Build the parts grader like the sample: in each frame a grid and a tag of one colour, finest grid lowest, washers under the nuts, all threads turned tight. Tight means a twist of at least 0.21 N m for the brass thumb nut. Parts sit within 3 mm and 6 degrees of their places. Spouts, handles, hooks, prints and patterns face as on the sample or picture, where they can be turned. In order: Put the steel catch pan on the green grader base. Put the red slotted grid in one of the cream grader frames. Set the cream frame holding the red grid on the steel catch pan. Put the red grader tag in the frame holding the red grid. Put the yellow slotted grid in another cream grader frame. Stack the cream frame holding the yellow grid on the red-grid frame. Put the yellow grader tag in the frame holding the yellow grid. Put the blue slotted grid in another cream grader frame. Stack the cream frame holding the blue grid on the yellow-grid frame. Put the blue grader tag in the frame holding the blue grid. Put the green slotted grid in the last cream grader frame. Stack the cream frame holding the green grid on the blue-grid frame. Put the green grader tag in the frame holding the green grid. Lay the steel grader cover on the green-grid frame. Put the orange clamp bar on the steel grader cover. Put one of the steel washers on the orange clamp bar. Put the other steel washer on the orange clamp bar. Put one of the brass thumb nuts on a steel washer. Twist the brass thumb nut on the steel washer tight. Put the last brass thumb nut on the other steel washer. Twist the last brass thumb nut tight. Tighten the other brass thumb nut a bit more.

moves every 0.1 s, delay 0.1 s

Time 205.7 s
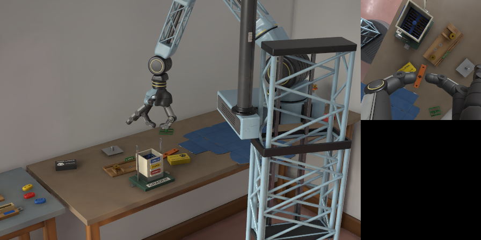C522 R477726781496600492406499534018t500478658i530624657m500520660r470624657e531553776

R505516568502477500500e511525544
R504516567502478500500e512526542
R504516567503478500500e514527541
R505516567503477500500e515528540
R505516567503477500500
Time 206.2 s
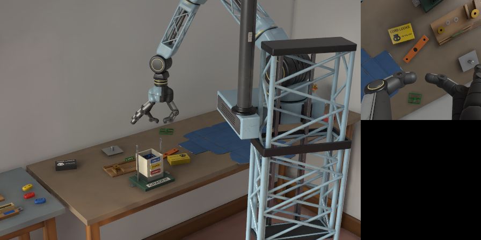C522 R479735815499600494400499494018t500478658i530624657m500520660r470624657e537566800

R505516567502478500500
R504516566503478500500
R505517566503478501500
R504518565503477501500
R504523557502480501500
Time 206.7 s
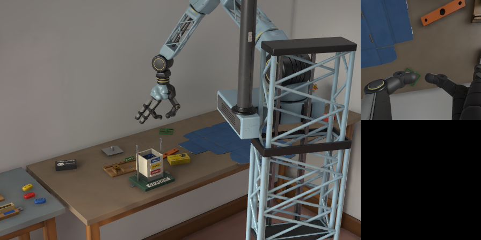C522 R482744852501600498413500451018t500478658i530624657m500520660r470624657e548587822

R503529544502485501500
R502531526502491501500
R500526511
R499517502501499501500
hold
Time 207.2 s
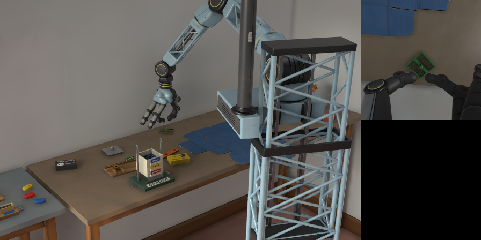C522 R483757869500600499424500435018t500478658i530624657m500520660r470624657e550601830

hold
hold
hold
hold
R499510498
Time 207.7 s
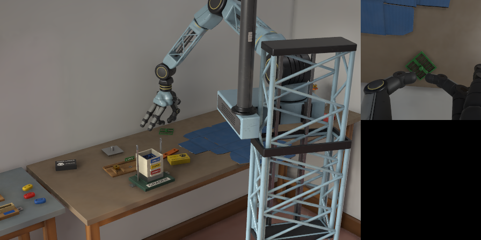C522 R483759868500600500424500435018t500478658i530624657m500520660r470624657e549602830

R498520497
R499524497
R500518499
R502509500
R501504500
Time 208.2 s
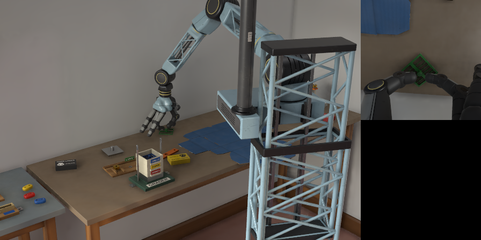C522 R482766868500600500424500435018t500478658i530624657m500520660r470624657e547608831

hold
hold
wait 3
R499500500
hold
hold
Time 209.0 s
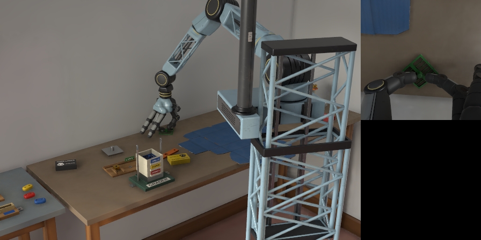C522 R482768868500600500424500435018t500478658i530624657m500520660r470624657e547609831

hold
Rt500503500m500498500
Rt500506500m500495500
Rm500495500
Rt500505500m500495500
Rt500504500m500495500
Rt500499500m500499500
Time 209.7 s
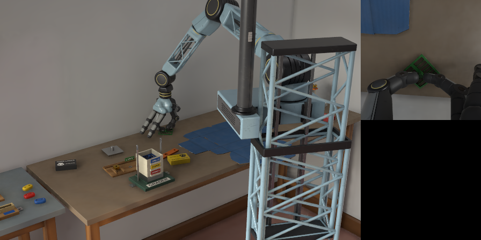C522 R482768868500600500424500435008t500484658i530624657m500515660r470624657e547609831

Rt500500498i500499501m500496498r500499501
R500500500t500501498i500494505m500495497r500494505
Rt500503498i500493506m500495497r500493506
Ri500493506m500496498r500493506
Rt500503499i500494505r500494505
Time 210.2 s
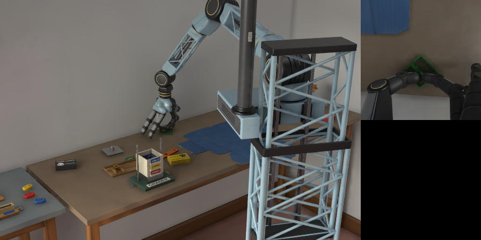C522 R482767868500600500424500435005t500484658i530619662m500512659r470619662e547609831

Rt500504498m500496498
Rm500495498
Ri500502498m500494498r500502498
Rt500504498
Ri500504497m500494497r500504497
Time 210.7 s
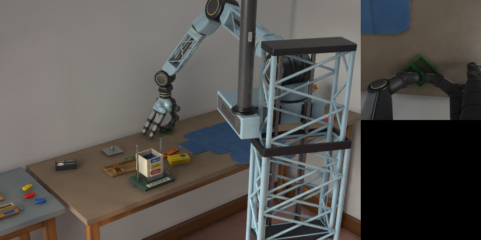C522 R482767868500600500424500435005t500484658i530615665m500512660r470615665e547609831

Ri500506495r500506495
Ri500505496r500505496
hold
Ri500504497r500504497
hold
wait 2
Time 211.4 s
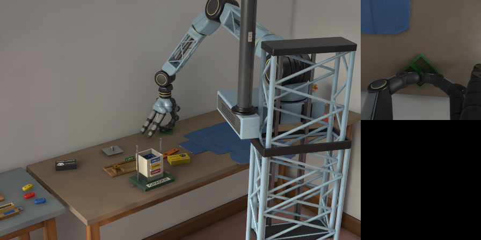C522 R482767868500600500424500435005t500484658i530623659m500512660r470623659e547609831

R501490500
R503479501
R512466503501501500500
R525462505500503500500
R542465510500505500500
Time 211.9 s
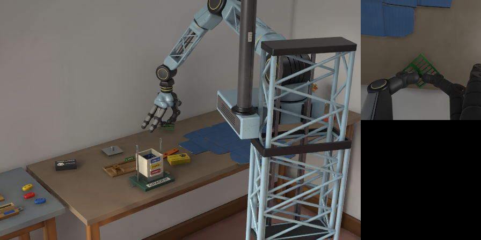C522 R487756869500600501423500436005t500484658i530622659m500512660r470622659e552598829

R554473513500506500500
R561482515501507500500
R563489515500507501500
R565495515500508501500
R566498516500508500500
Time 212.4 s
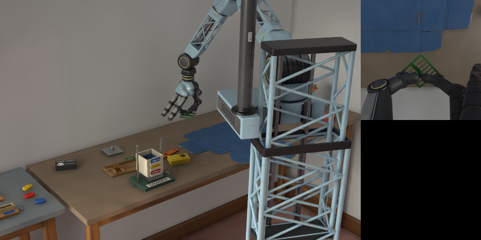C522 R513747875498600502417500445005t500484658i530622659m500512660r470622659e567586830

R566499516501508500500
R566498516501508500500
R566498516501508500500
R565498515501507500500
R565498516501507500500
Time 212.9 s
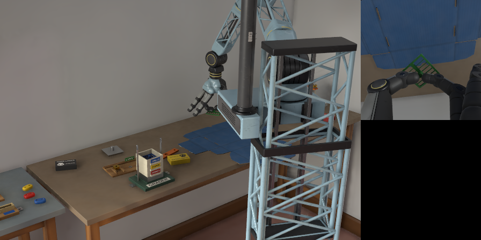C522 R550746885498600504409500458005t500484658i530622659m500512660r470622659e592581831

R566498516501508500500
R566499516501508500500
R565499515501508500500
R564499515501507500500
R565498515501507500500
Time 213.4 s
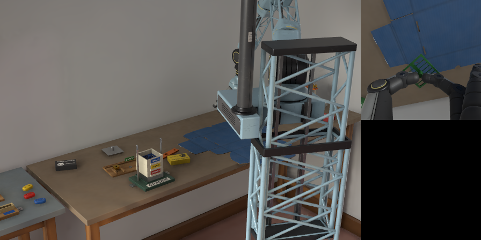C522 R579746892498600506405500470005t500484658i530622659m500512660r470622659e609580831

R565498515501508500500
R565498516501508500500
R565498516501508500500
R565498516502508500500
R565498515502508500500
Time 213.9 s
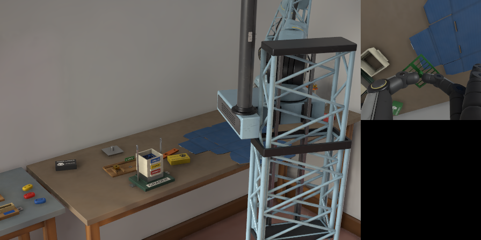C522 R616745901499600508401500484005t500484658i530622659m500512660r470622659e634583828

R565499515502507500500
R564501515501507500500
R561504514501507500500
R550512512501506499500
R537519509501505499500
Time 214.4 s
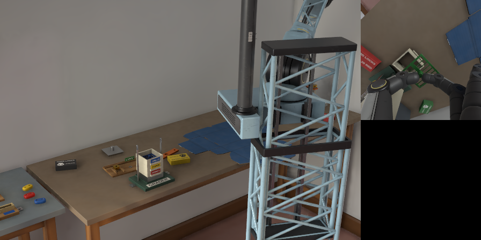C522 R647746909499600510400500496005t500484658i530622659m500512660r470622659e651591825

R520522505
R508519502
R501512500
hold
hold
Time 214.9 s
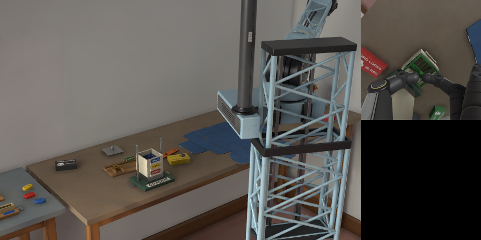C522 R652754910500599510400500499005t500484658i530622659m500512660r470622659e653597827

hold
R500505502
R500511504500501500500
R499514504
R499512503
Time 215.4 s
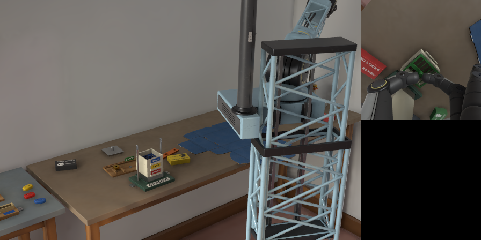C522 R652758911500599510400500500005t500484658i530622659m500512660r470622659e653601829

R499512500
R500513500
R501512501
R500509501
R500505500
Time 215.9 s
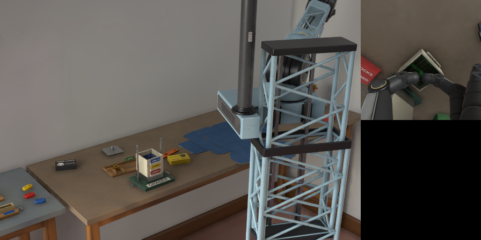C522 R652763912500599510400500500005t500484658i530622659m500512660r470622659e653605830

R500502500
R501500500
hold
Rt500503499m500496498
Rt500501499i500501499m500498499r500501499
Rt500499500i500501500m500501500r500501500
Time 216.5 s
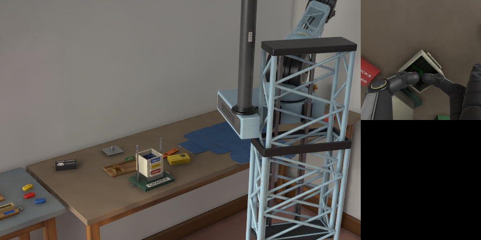C522 R652764912500599510400500500005t500484658i530622659m500512660r470622659e653606830

hold
Rt500498500m500502500
Ri500501499m500502500r500501499
Rt500496500m500504500
Rm500503500
Rt500497500
Rm500502500
Rt500498500
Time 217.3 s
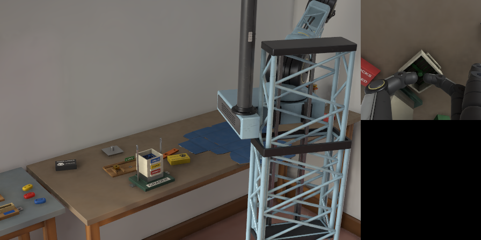C522 R652764912500599510400500500013t500480657i530620661m500516659r470620661e653606830

Rm500502501
hold
Rm500502501
hold
R500499500t500497501m500504501
R500491500t500493501i500503497m500509501r500503497
R500480500t500489501i500504497m500513501r500504497e505486492
R500470500500503500500t500490500i500504496m500511500r500504496e503479490
R500467499499507501500t500490501m500509500e497476491
R499470500498515501500t500490504m500509503e489478496
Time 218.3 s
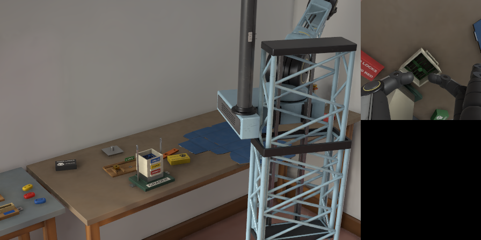C522 R652757912500599511400500501034t500471658i530622659m500528660r470622659e654601828

R499475500497522501500t500489509m500510508
R500481500496530501500t500489513m500509512
R500486500495534502500t500490514m500506512
R499494500495532502500t500490509m500510509
R500500500496527502500t500490504m500512505
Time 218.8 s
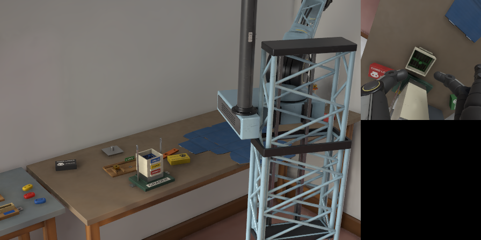C522 R652745911501600504412499547068t500453673i530624657m500543674r470624657e645592828

R501507500498520501500t500492501m500510502
R500511499499514501500m500506501
R499515499499508501500
R499516500t500499499
R500513500500501500500t500499500
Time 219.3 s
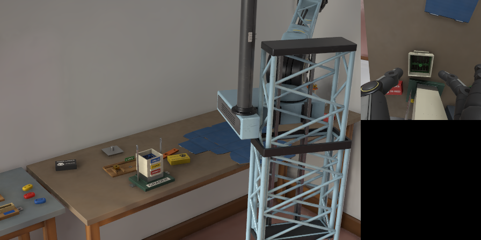C522 R652749911500600500428500569089t500443676i530624657m500555678r470624657e643596831

R500508500
hold
hold
hold
hold
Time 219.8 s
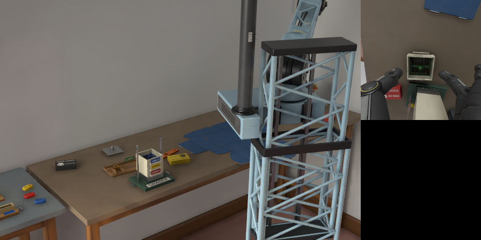C522 R652753911500600500429500570091t500442676i530624657m500555678r470624657e643599832

R501507500
R502514501
R502519501
R501519501
R500517499
R500511500
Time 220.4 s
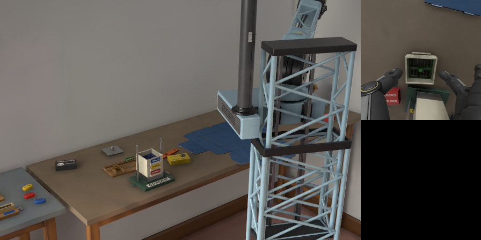C522 R653760911500600500429500570091t500442676i530624657m500555678r470624657e644605834

R500505500
hold
R500500500
hold
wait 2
Rt500507500m500487500
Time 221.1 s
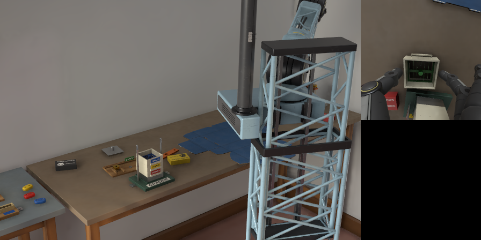C522 R653763911500600500429500570091t500442676i530624657m500555678r470624657e644606835

hold
Rm500488500
Rt500505500m500491500
Rt500507500m500487499
Rt500511499m500486498
Rt500514498
Rt500516498
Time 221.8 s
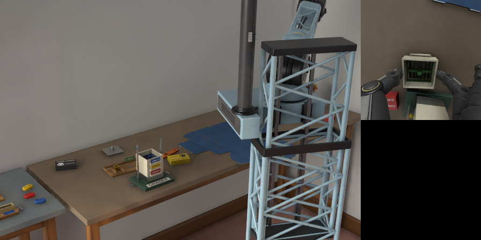C522 R653763911500600500429500570075t500446676i530624657m500545679r470624657e644606835

Rt500518498
Rt500518498m500486498
hold
hold
R500492499
